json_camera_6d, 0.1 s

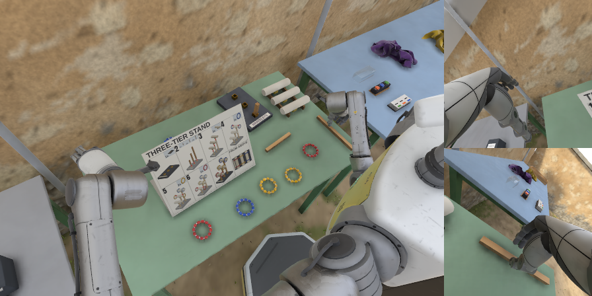R 533 -127 1296, -3 57 82, 84 -43 33, 31, tips 15 27 134, 25 74 135, 7 74 135, -11 74 131. L -327 60 741, -32 31 89, 69 72 0, 104, tips 9 10 133, 25 -112 135, 6 -113 135, -11 -113 131. Base. Camera 1038, 4 -56 -83
{"right": {"position": [0.533, -0.127, 1.296], "rotation": [-0.541, -0.699, 0.467, 0.840, -0.432, 0.327], "gripper": 0.031, "thumb": [0.015, 0.027, 0.134], "index": [0.025, 0.074, 0.135], "middle": [0.007, 0.074, 0.135], "ring": [-0.011, 0.074, 0.131]}, "left": {"position": [-0.327, 0.060, 0.741], "rotation": [0.643, -0.621, 0.448, 0.694, 0.720, 0.001], "gripper": 0.104, "thumb": [0.009, 0.010, 0.133], "index": [0.025, -0.112, 0.135], "middle": [0.006, -0.113, 0.135], "ring": [-0.011, -0.113, 0.131]}, "base": [0.000, 0.000, 0.000]}

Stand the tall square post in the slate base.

{"right": {"position": [0.533, -0.124, 1.300], "rotation": [-0.541, -0.701, 0.464, 0.840, -0.433, 0.325], "gripper": 0.031, "thumb": [0.015, 0.027, 0.134], "index": [0.025, 0.074, 0.135], "middle": [0.007, 0.074, 0.135], "ring": [-0.011, 0.074, 0.131]}, "left": {"position": [-0.327, 0.060, 0.741], "rotation": [0.643, -0.621, 0.448, 0.694, 0.720, 0.001], "gripper": 0.104, "thumb": [0.009, 0.010, 0.133], "index": [0.025, -0.112, 0.135], "middle": [0.006, -0.113, 0.135], "ring": [-0.011, -0.113, 0.131]}, "base": [0.000, 0.000, 0.000]}
